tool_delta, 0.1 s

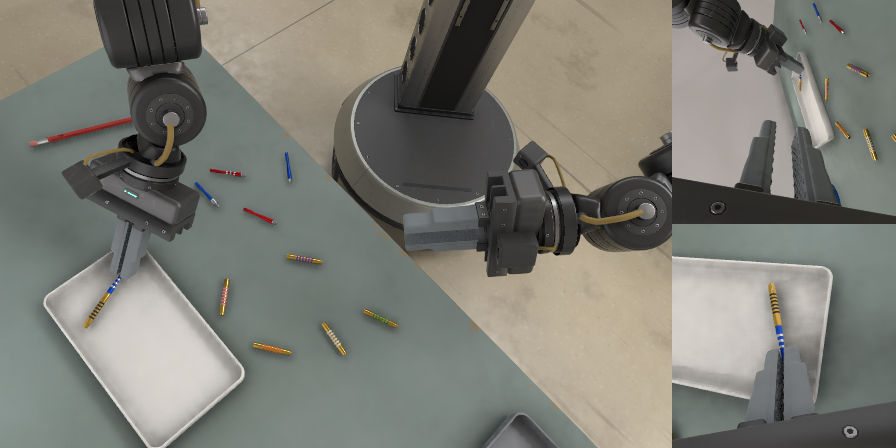R -179 612 218, -28 77 -57, -90 0 45, 3. L 141 495 225, -97 25 -2, 24 91 -33, 16. Camera 636, 10 90 42, 99 -11 0

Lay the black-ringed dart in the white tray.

R499500501500500500513 L500500500
